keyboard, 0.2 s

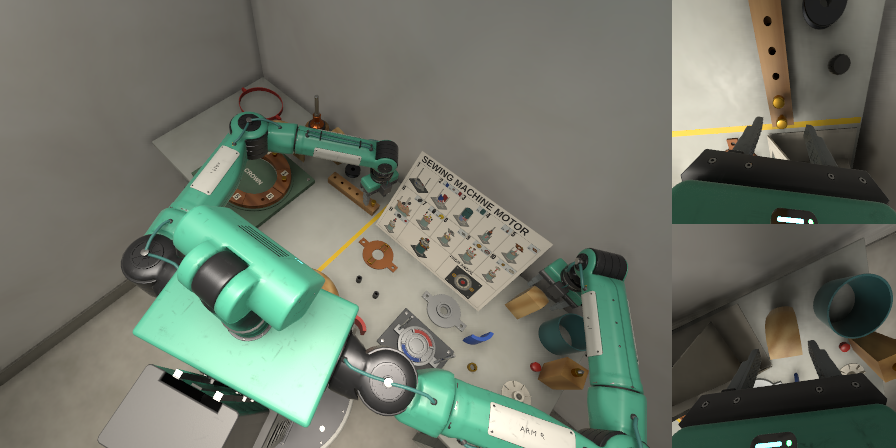R 605 872 264, 0 100 0, 54 0 -84, 69. L 170 937 608, 0 100 1, 86 -1 51, 61. Base. Camera 1015, 4 88 47, 100 -4 0

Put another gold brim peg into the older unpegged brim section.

L> f2 s3 x28
